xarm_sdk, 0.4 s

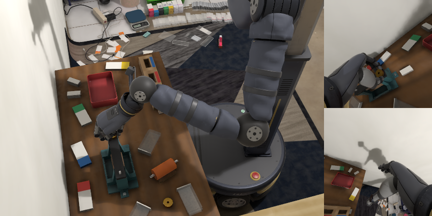R 543 6 403, 0 0 -100, 100 0 0, 96, tips 15 -12 123, 21 106 124, 4 106 125, -13 107 122, -28 104 102. L 512 364 107, 0 0 -100, -98 -22 0, 19, tips 15 -30 124, 24 -64 125, 5 -64 125, -10 -43 56, -22 -42 51. Camera 360 993 1029, 0 -62 -79, -100 1 -1
right.set_servo_cartesian([542.5, 5.6, 402.7, -179.9, 0.0, 90.0])
right.set_gripper_position(850)
right.move_thumb(14.9, -12.0, 123.1)
right.move_index(21.1, 105.6, 124.2)
right.move_middle(3.9, 106.3, 125.3)
right.move_ring(-12.6, 106.7, 121.6)
right.move_little(-28.2, 104.3, 102.2)
left.set_servo_cartesian([512.1, 364.4, 106.9, 179.8, -0.1, -77.4])
left.set_gripper_position(168)
left.move_thumb(15.3, -29.9, 124.1)
left.move_index(23.8, -63.7, 125.2)
left.move_middle(5.0, -64.0, 124.6)
left.move_ring(-10.0, -42.5, 56.1)
left.move_little(-21.6, -41.6, 51.0)

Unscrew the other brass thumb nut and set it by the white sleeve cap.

right.set_servo_cartesian([542.0, 5.8, 403.1, -180.0, 0.0, 90.0])
left.set_servo_cartesian([511.5, 365.3, 108.7, 179.8, 0.0, -77.4])
left.set_gripper_position(229)
left.move_thumb(15.2, -25.6, 124.5)
left.move_index(23.3, -67.7, 125.5)
left.move_middle(5.0, -68.0, 125.1)
left.move_ring(-10.5, -42.1, 56.5)
left.move_little(-21.0, -40.9, 51.7)
